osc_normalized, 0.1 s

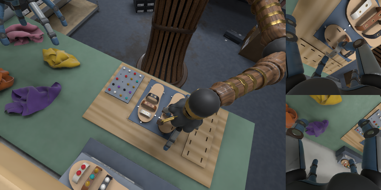R 555 -608 350, 28 1 -96, 47 87 14, 195, tips 0 -110 179, 109 0 179, 0 109 179, -109 0 179. L 763 4 119, -7 3 -100, -34 -94 0, 57, tips 0 38 179, 137 0 165, 0 -39 179, -134 0 167. Camera 945 -174 743, -42 0 -91, -13 99 6

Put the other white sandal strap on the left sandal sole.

[0.000, 0.000, 0.000, 0.000, 0.000, 0.000, -1.00, 0.000, 0.000, 0.000, 0.000, 0.000, 0.000, 0.000, 0.000, 0.000, 0.000, 0.000, 0.000, 0.012, -0.053, -0.013, 0.000, 0.000, 0.000, 0.57, 0.000, 0.000, 0.000, 0.000, 0.000, 0.000, 0.000, 0.000, 0.000, 0.000, 0.000, 0.000]
